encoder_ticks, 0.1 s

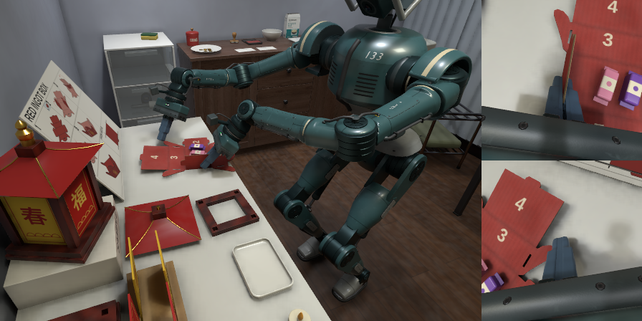R joints 53 42 -40 79 -119 69 -4, 639 -289 34, 53 24 -82, 42 -91 0, 0. L joints 78 4 -93 80 -138 64 66, 573 -98 18, 62 -22 -75, -34 -94 -1, 1. Torso joints 276. Base. Camera 878 605 534, -44 -71 -55, -86 51 2
2648,2524,1592,2942,691,2836,1999,0,2939,2096,991,2955,472,2781,2805,1,276,0,0,2048

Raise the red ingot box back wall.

2654,2532,1595,2969,704,2860,2015,0,2936,2092,991,2946,473,2777,2807,0,276,0,0,2048
